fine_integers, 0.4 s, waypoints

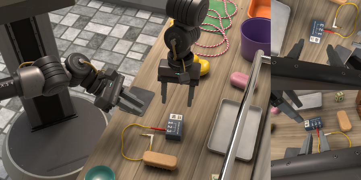R 473 235 101, 47 67 -58, 82 -57 0, 19. L 497 346 104, 17 -12 -98, -56 -83 1, 62. Camera 1114 6 921, -64 22 -74, 38 92 -5
47335,23514,10065,-21894,-11392,-11297,1908,49747,34588,10423,29269,-8967,3027,6201

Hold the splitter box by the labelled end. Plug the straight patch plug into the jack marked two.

done
